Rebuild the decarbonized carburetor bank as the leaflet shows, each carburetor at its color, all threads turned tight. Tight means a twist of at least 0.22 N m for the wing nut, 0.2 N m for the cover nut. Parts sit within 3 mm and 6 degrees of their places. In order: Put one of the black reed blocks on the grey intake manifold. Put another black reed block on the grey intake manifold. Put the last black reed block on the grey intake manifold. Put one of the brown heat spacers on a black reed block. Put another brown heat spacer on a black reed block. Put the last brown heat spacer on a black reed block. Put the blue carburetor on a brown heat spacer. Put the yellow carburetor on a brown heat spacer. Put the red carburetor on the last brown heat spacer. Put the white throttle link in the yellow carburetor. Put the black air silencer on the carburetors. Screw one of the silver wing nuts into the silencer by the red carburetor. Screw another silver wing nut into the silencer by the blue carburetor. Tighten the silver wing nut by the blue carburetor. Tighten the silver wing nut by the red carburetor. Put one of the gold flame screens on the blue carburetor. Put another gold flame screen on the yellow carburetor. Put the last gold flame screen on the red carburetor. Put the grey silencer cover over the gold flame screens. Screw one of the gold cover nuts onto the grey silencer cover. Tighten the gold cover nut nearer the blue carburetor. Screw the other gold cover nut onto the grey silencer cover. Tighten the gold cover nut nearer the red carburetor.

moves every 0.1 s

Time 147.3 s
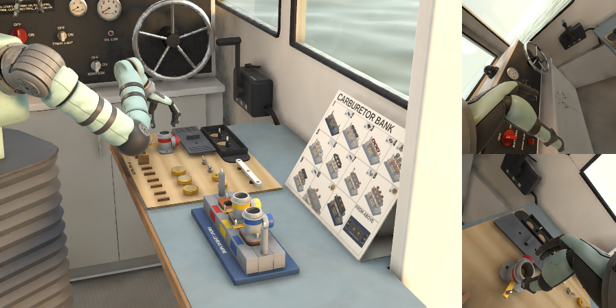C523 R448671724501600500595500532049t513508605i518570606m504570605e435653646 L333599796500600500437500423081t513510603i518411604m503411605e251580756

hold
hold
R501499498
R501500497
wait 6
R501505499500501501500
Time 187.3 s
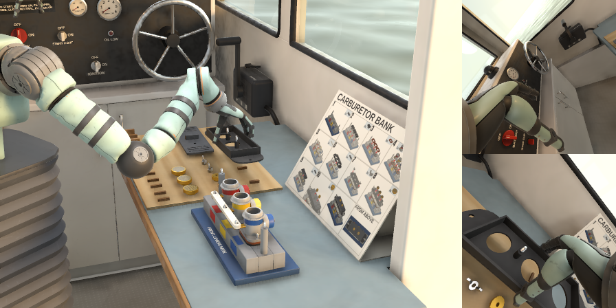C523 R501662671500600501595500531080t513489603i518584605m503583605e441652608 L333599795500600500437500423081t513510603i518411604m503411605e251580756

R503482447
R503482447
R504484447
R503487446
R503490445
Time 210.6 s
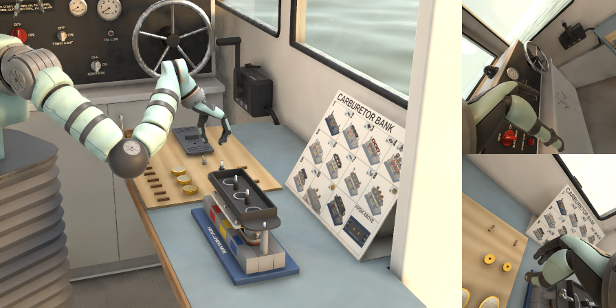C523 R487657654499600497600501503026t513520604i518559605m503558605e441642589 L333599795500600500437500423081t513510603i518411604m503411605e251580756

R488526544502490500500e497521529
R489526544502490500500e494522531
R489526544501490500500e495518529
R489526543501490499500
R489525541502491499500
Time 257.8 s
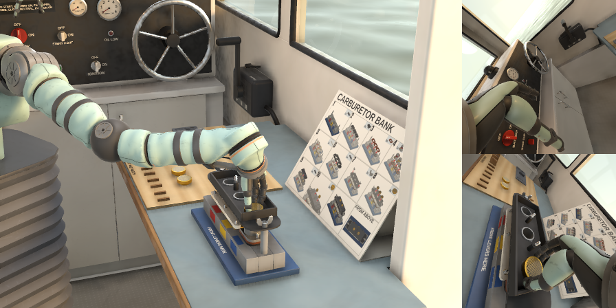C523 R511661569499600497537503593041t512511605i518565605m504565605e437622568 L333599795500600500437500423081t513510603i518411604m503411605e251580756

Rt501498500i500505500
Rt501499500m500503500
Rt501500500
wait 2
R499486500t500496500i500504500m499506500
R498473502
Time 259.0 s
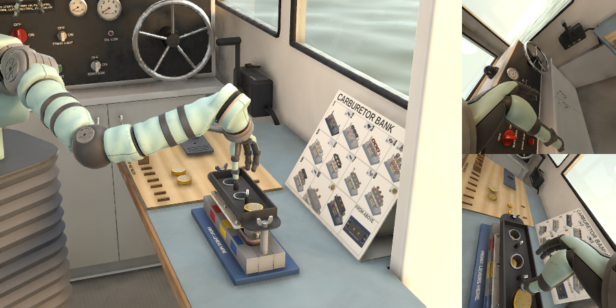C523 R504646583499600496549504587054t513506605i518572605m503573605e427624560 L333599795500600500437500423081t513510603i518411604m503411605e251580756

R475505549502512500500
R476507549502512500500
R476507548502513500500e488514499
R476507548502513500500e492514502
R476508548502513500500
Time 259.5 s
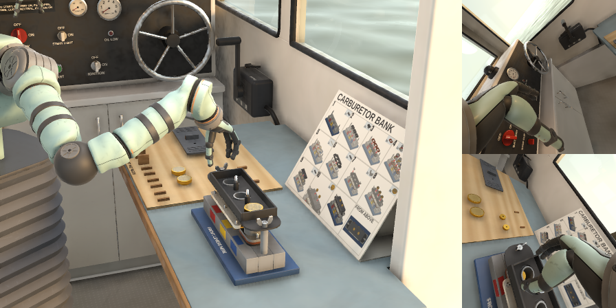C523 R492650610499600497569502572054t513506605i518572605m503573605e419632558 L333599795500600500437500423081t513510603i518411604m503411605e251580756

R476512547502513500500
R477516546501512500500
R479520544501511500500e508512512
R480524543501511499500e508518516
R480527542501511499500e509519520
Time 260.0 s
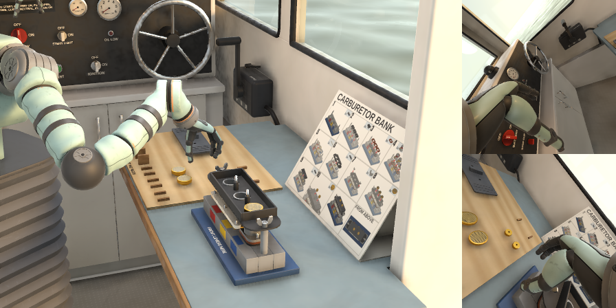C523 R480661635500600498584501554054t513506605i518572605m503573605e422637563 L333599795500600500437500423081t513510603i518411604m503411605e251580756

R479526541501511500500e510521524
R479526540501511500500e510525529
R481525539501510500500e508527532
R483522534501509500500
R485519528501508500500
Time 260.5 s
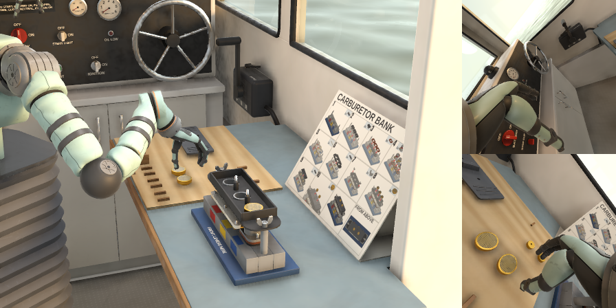C523 R470675657500600499593500537054t513506605i518572605m503573605e427650579 L333599795500600500437500423081t513510603i518411604m503411605e251580756

R489516519501505500500
R493513511501503500500
R497507504
hold
R500499499
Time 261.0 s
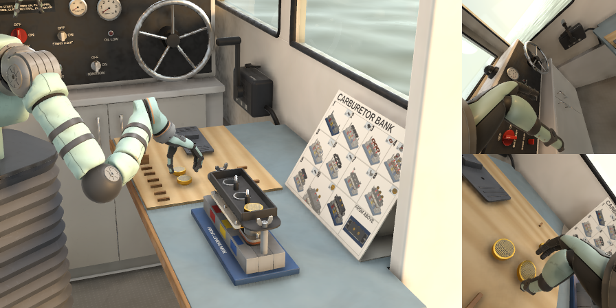C523 R467681663500600500595500531054t513506605i518572605m503573605e426656586 L333599795500600500437500423081t513510603i518411604m503411605e251580756

hold
hold
hold
hold
R500499498
hold
hold
R500499499
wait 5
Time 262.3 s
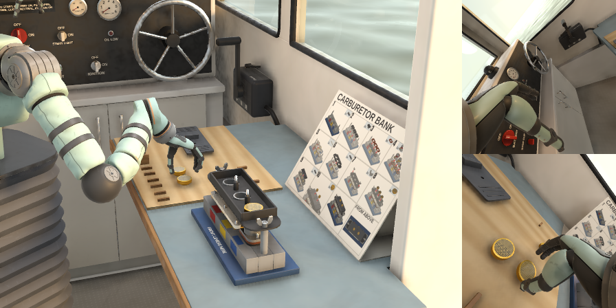C523 R467682663500600500595500531054t513506605i518572605m503573605e426656585 L333599795500600500437500423081t513510603i518411604m503411605e251580756

R500506498
R500513497
R499514498
R499511499
R500505499
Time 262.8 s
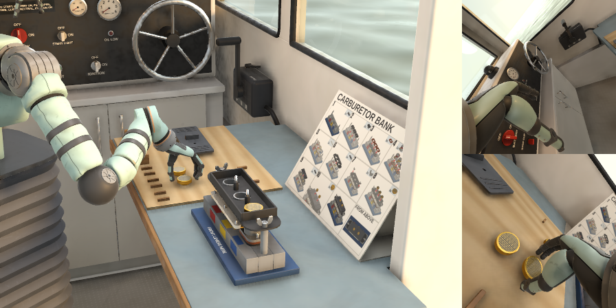C523 R467688663500600500595500531054t513506605i518572605m503573605e424656584 L333599795500600500437500423081t513510603i518411604m503411605e251580756

hold
hold
Rt500502500i500497500m500497500
Rt500504500i500495500m500495500
Rm500495500
Rt500504500i500495500m500495500
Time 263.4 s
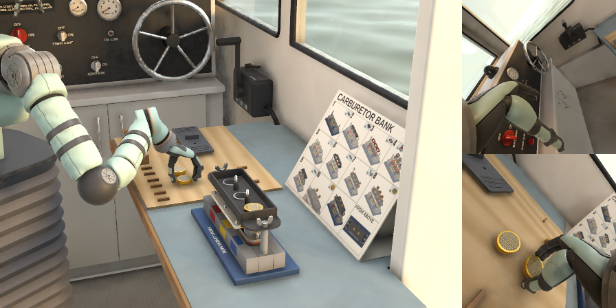C523 R467688663500600500595500531046t513509605i518568605m503568606e424656584 L333599795500600500437500423081t513510603i518411604m503411605e251580756

Rt500504500i500495500m500495500
Rt500504500i500495500m500495500
Rt500504500i500495500m500494500
Rt500504500i500495500m500494500
Rt500500499i500499500m500499500
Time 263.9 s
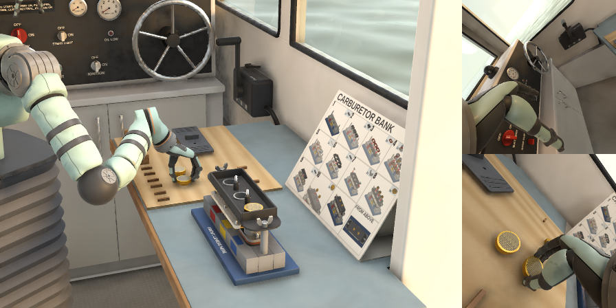C523 R467688663500600500595500531037t513512605i518562606m503561606e424656584 L333599795500600500437500423081t513510603i518411604m503411605e251580756

Rt500505499i500498499m500499499
Rt500510499i500496499m500498499
Rt500511499i499494499
Rm500496499
Rt501510499i499493499
Ri500493499
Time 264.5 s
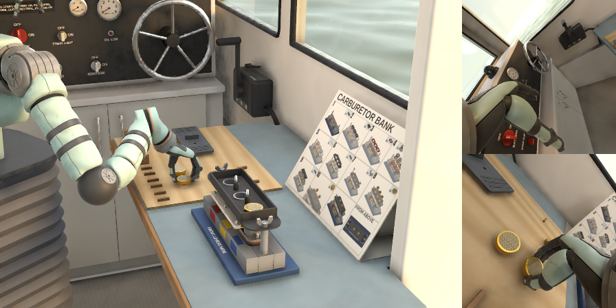C523 R467688663500600500595500531035t513513604i517562605m503562605e424656584 L333599795500600500437500423081t513510603i518411604m503411605e251580756

hold
hold
R501491496500501500500
R504482491500503500500
R508476482500506500500
R513472473500509500500
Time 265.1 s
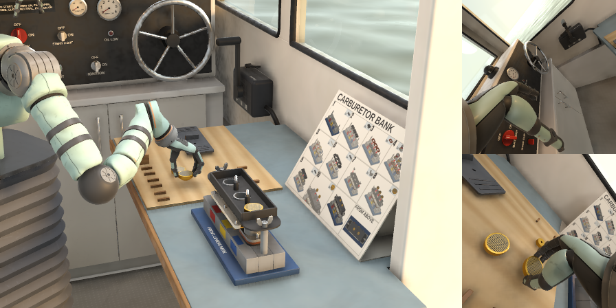C523 R469681659500600500596500527035t513513605i518561605m503561605e424655583 L333599795500600500437500423081t513510603i518411604m503411605e251580756

R516469467500511500500
R518467465499511500500
R518467464499511500500e506482485
R518467463500512500500
R518467463500512500500
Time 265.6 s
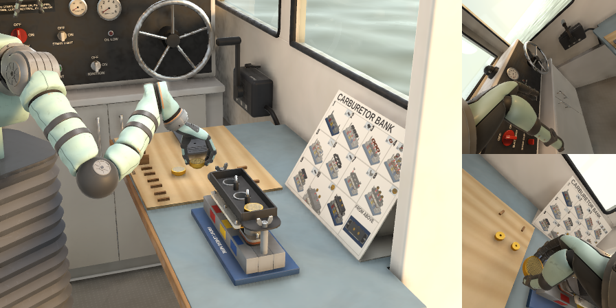C523 R479664640500600501600500506035t513513605i518561605m503561605e426646574 L333599795500600500437500423081t513510603i518411604m503411605e251580756

R518467463499512500500
R519469462499513499500
R520474460499514499500
R521480457499514500500e499490491
R522485455500514500500
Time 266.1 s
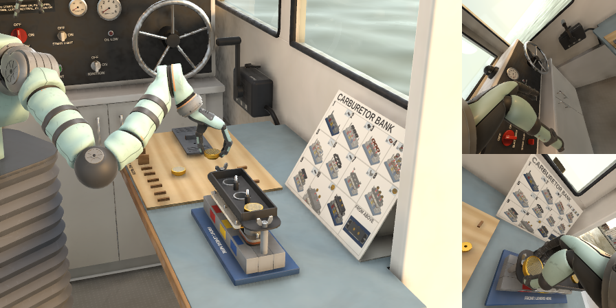C523 R490650618500600500598500481035t513513605i518561605m503561605e427638567 L333599795500600500437500423081t513510603i518411604m503411605e251580756

R523488455500515499500
R523490454499515499500
R522495455499515500500
R520502458499514500500
R517511466499511499500
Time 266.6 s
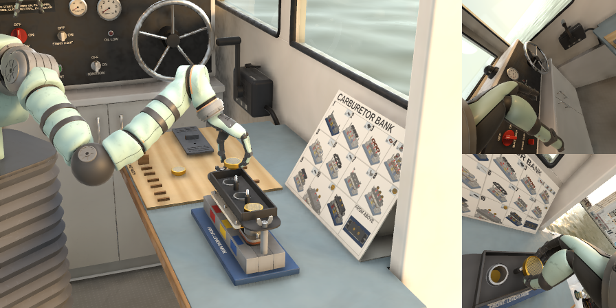C523 R502646593499600500589501455035t513513605i518561605m503561605e426635565 L333599795500600500437500423081t513510603i518411604m503411605e251580756

R512518475499508499500
R506520486499505499500
R502517494
R499509498
R499502500500500500500
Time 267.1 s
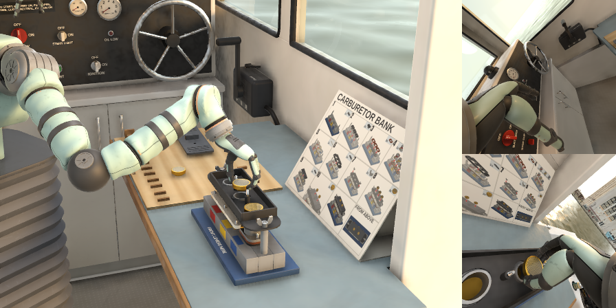C523 R505655586500600500585500448035t513513605i518561605m503561605e424639565 L333599795500600500437500423081t513510603i518411604m503411605e251580756

R499499500
hold
hold
hold
hold
R499498500
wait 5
R499500501501500501500
R499503501502500501500
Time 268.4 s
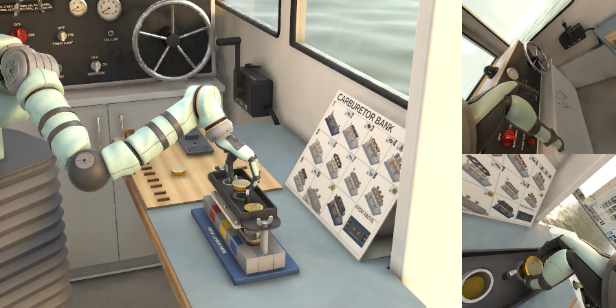C523 R505656587499600501585501448035t513513605i518561605m503561605e424639566 L333599795500600500437500423081t513510603i518411604m503411605e251580756

R499506500
R499508499
R499508499
R499506500
R499503500
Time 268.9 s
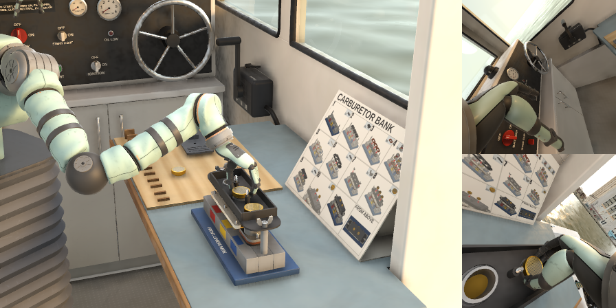C523 R505661587499600501585501448035t513513605i518561605m503561605e423641566 L333599795500600500437500423081t513510603i518411604m503411605e251580756

hold
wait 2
Rt500505499i500497499m500498499
Rt500499500i500499500m500499500
Ri500501500m500501500
Rt500499500i500502500m500502500
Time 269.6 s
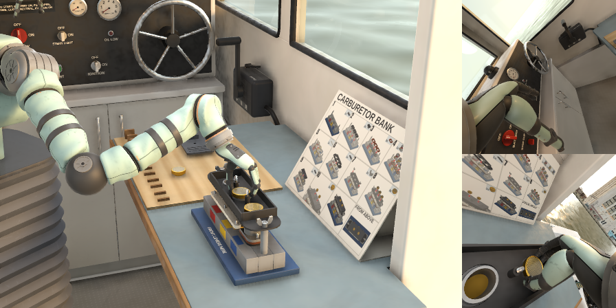C523 R505661587499600501585501448038t513512605i518562605m503562605e423641566 L333599795500600500437500423081t513510603i518411604m503411605e251580756

Rt500498500i500503500m500503500
Rt500497500i500503500m500503500
Rt500497500i500505500m500505500
Rt500499500
Rm501503500
Rt500501500
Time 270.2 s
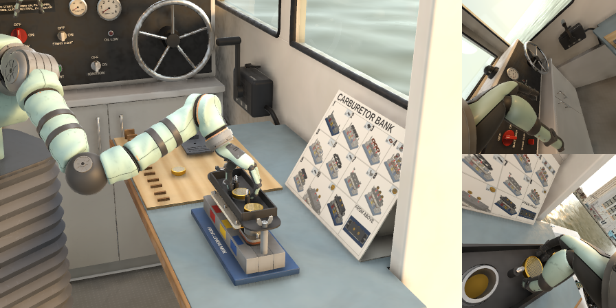C523 R505661587499600501585501448046t513509605i518568605m503568605e423641566 L333599795500600500437500423081t513510603i518411604m503411605e251580756

hold
hold
R499487500t500496500i500504500m500504500
R498475502
R493470511500499500500
R487472523500498500500
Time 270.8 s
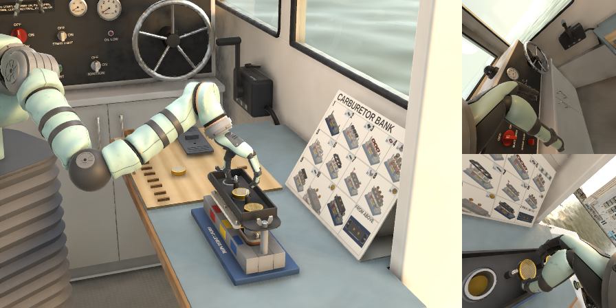C523 R504653589499600501586501448053t513506605i518572605m504572605e425638566 L333599795500600500437500423081t513510603i518411604m503411605e251580756

R482480535500496500500
R479491543500495500500e509497505
R477500545500495500500e509498507
R477505546500495500500e510495506
R477506546500495501500e513492507
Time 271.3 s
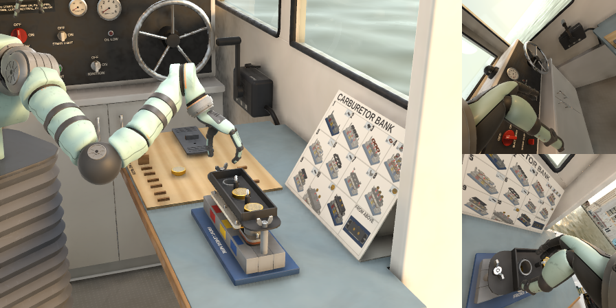C523 R494649612500600500590500456054t513506605i518572605m504572605e430635568 L333599795500600500437500423081t513510603i518411604m503411605e251580756

R476508545501495501500
R476509545501495500500e519482509
R477512545501495500500e522477510
R478517543501495501500e520489517
R478521542501495501500e517502524
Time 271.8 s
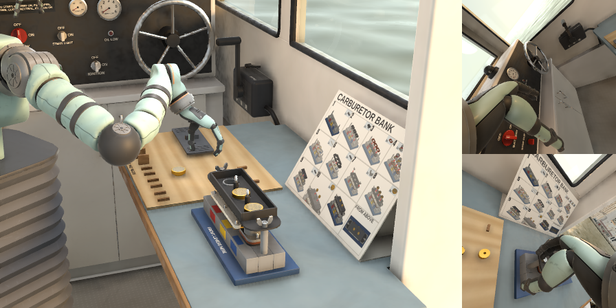C523 R482656637500600500593500464054t513506605i518572605m504572605e440627574 L333599795500600500437500423081t513510603i518411604m503411605e251580756

R478522542501495501500e515511529
R478522541501495501500e512518533
R478522541501495500500
R479522542501495500500e511513536
R479521541501495500500
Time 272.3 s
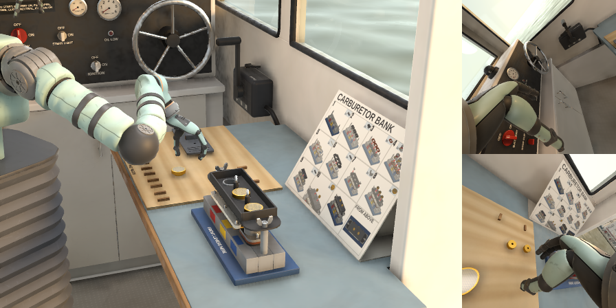C523 R471669660500600500596500473054t513506605i518572605m504572605e448634592 L333599795500600500437500423081t513510603i518411604m503411605e251580756

R480520538501496500500
R482518533501496501500
R485516527500497501500
R490514518500498500500
R493511511501498500500
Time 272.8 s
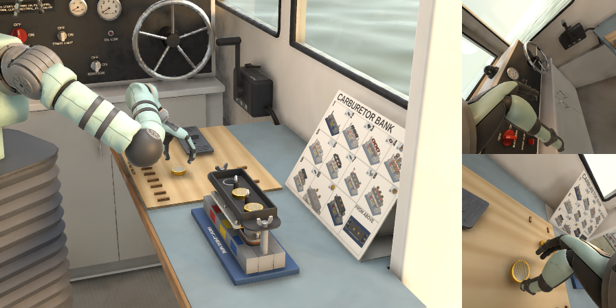C523 R462680677500600499598500479054t513506605i518572605m504572605e447644608 L333599796500600500437500423081t513510603i518411604m503411605e251580756

R496506505
hold
hold
hold
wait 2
R500499498
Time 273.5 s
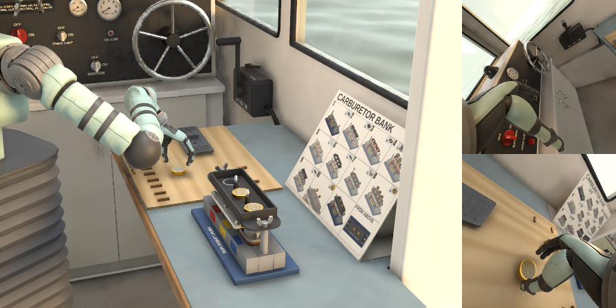C523 R462682679500600500598500480054t513506605i518572605m504572605e446645609 L333599795500600500437500423081t513510603i518411604m503411605e251580756

hold
hold
R500498499
hold
hold
R500499499
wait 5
R500506499
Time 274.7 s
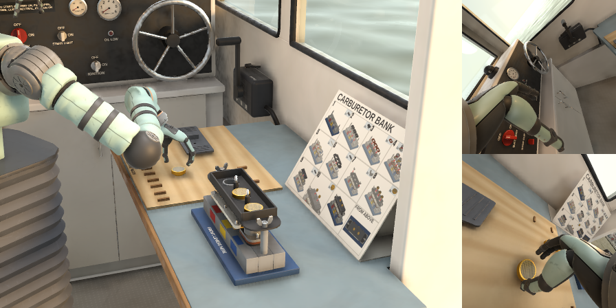C523 R462682678500600500598500480054t513506605i518572605m504572605e446645609 L333599795500600500437500423081t513510603i518411604m503411605e251580756

R501513498
R501514498
R500511499
R500505499
R500501499
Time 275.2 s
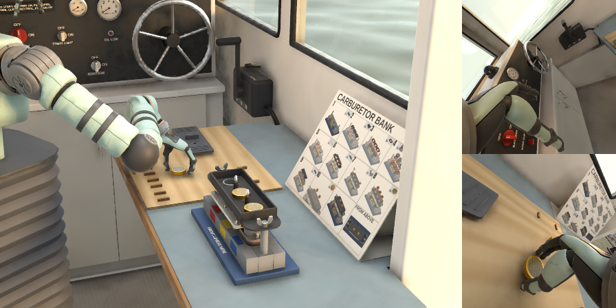C523 R462688678500600500598500480054t513506605i518572605m504572605e445647608 L333599795500600500437500423081t513510603i518411604m503411605e251580756

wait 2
Rt500503500i500497500m500497500
Rt500505500i500495500m500495500
Rt500505500m500495500
Rt500505500i500495500m500495500
Rt500504500i500495500m500495500
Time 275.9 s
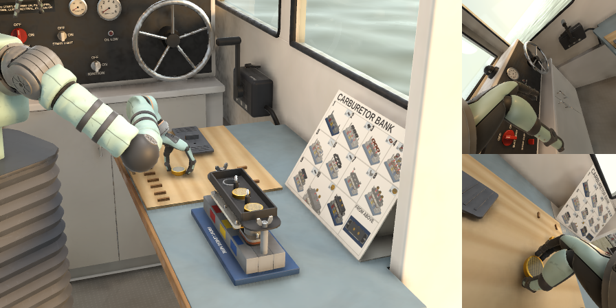C523 R462688678500600500598500480043t513511605i518567605m504567605e445647608 L333599795500600500437500423081t513510603i518411604m503411605e251580756

Rt500504500i500495500m500495500
Rt500504500i500495500m500495500
Rt500499500i500495500m500494500
Rt500503500i500498500m500499500
Rt500508499i499497499m500499499
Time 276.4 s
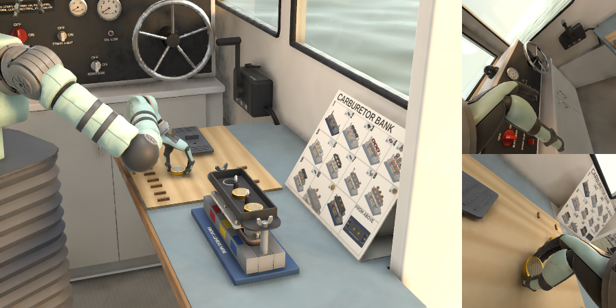C523 R462688678500600500598500480037t513511605i518561606m504561606e445647608 L333599795500600500437500423081t513510603i518411604m503411605e251580756

Rt501512498i499496499m500499499
hold
Rt501511499i500493499m500495499
Rt500510499
hold
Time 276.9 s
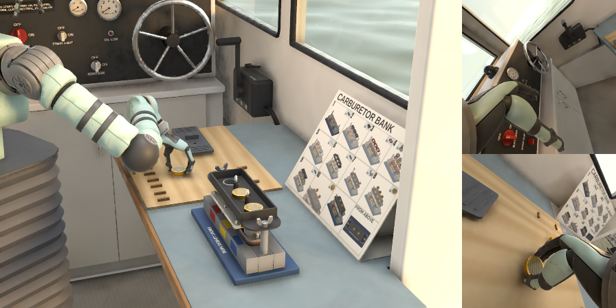C523 R462688678500600500598500480035t513514605i518562605m503562605e445647608 L333599795500600500437500423081t513510603i518411604m503411605e251580756

R500497499m500496499
R501491495
R504483490500501500500
R510478480500502500500
R515476470500502500500
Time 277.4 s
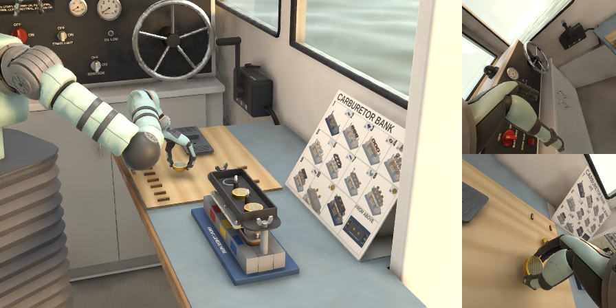C523 R465682674500600500598500478035t513514605i518562605m503562605e447643604 L333599796500600500437500423081t513510603i518411604m503411605e251580756

R518474463500502500500
R520473460500503500500
R521473459500503500500
R521473459499503500500
R520472460499503500500e494466466
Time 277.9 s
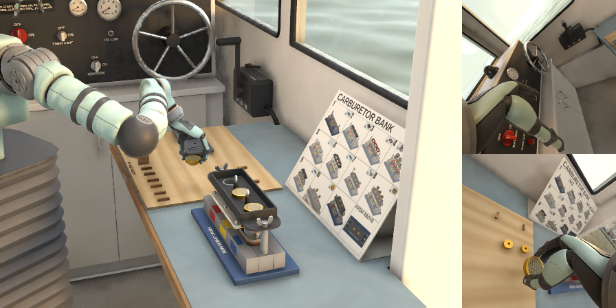C523 R475668652500600500596500474035t513514605i518562605m503562605e447625583 L333599795500600500437500423081t513510603i518411604m503411605e251580756

R520472460500503500500e489468467
R520472460500503499500e486471470
R520473460499503499500e483481472
R521476459499503500500e481494476
R522480457499503500500e479506479
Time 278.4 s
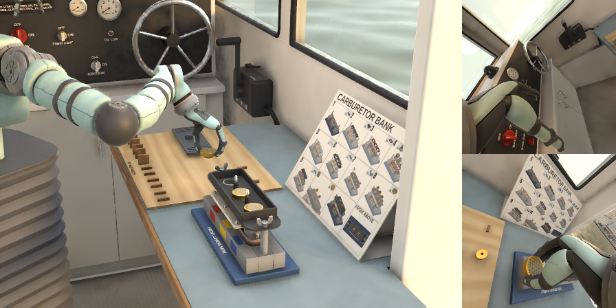C523 R487654630500600500595501469035t513514605i518562605m503562605e439613567 L333599795500600500437500423081t513510603i518411604m503411605e251580756

R522488456499504499500
R522497456500504499500
R520502461500503500500
R516505468499503500500
R510510479499502499500
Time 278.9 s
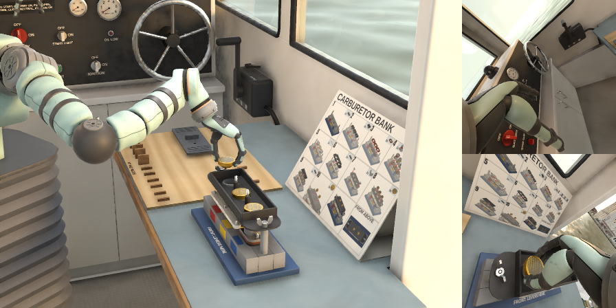C523 R498652608499600500593501464035t513514605i518562605m503562605e429621560 L333599795500600500437500423081t513510603i518411604m503411605e251580756

R504512488
R501507495
hold
R499499500
hold
hold
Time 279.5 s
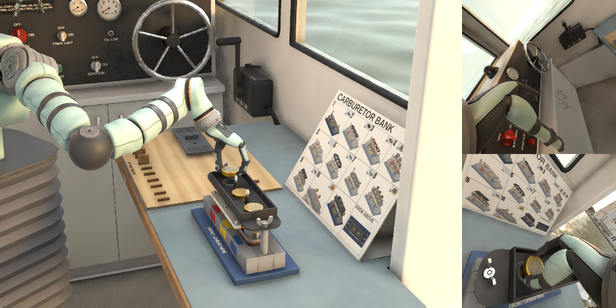C523 R499656606500600500593500463035t513514605i518562605m503562605e427623560 L333599795500600500437500423081t513510603i518411604m503411605e251580756

hold
hold
hold
hold
R498498500
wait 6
R500500499501500501500
R501503498502500501500
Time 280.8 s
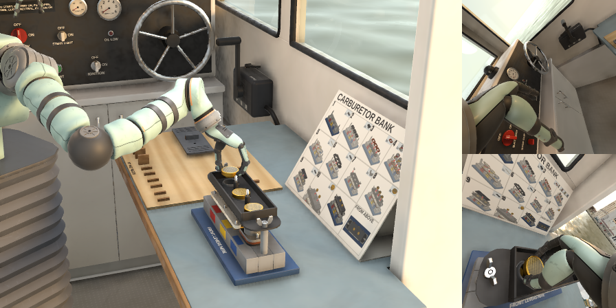C523 R499656606499600501593501463035t513514605i518562605m503562605e427624560 L333599795500600500437500423081t513510603i518411604m503411605e251580756

R500506499
R499508500
R499508500
R499506499
R499503499
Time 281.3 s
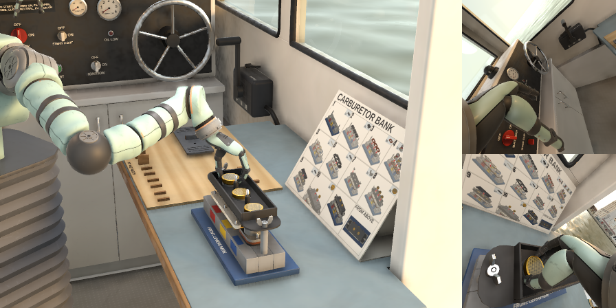C523 R499661605499600501593501463035t513514605i518562605m503562605e426626560 L333599795500600500437500423081t513510603i518411604m503411605e251580756

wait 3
Rt500505499i500497499m500498499
Rt501500500i500499500m500499500
Rt500499500i500501500m500501500
Rt500499500i500502500m500502500
R499499500t500498500i500503500m500503500
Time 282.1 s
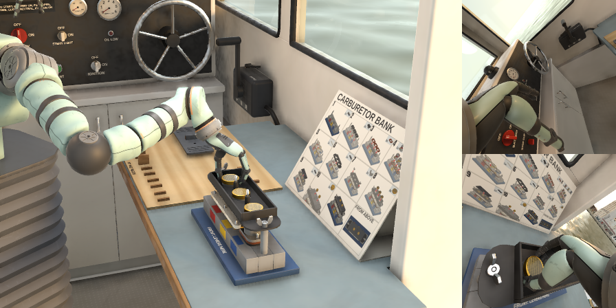C523 R499661605499600502593501463039t513512605i518563605m503563605e426626560 L333599795500600500437500423081t513510603i518411604m503411605e251580756

Rt500497500i500503500m500503500
Ri500505500m500505500
Rt500499500
Rm500502500
hold
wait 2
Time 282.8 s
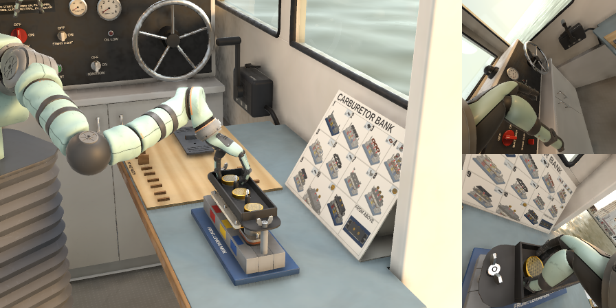C523 R499661606499600502593501463046t513510605i518568605m503569605e426626560 L333599795500600500437500423081t513510603i518411604m503411605e251580756

R500486499t500495500i500506500m500505500
R499473502i499507500
R496471514500498500500i500504500
R492476527500496500500i500501500
R489488540500494500500
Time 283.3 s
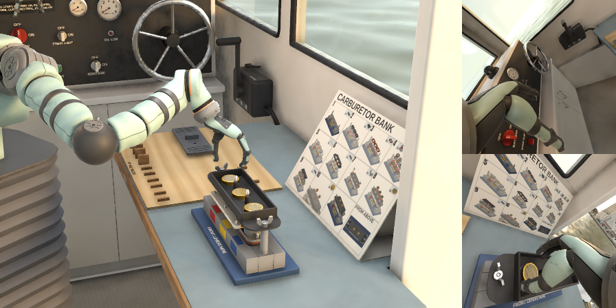C523 R498651612499600501594501466056t513505605i518574605m503573605e430620561 L333599795500600500437500423081t513510603i518411604m503411605e251580756

R488501549500493500500e523490518
R487507551500493500500e525492523
R487508552500492500500e525493525
R487509552501492500500e524498529
R487509552501492500500e522508532
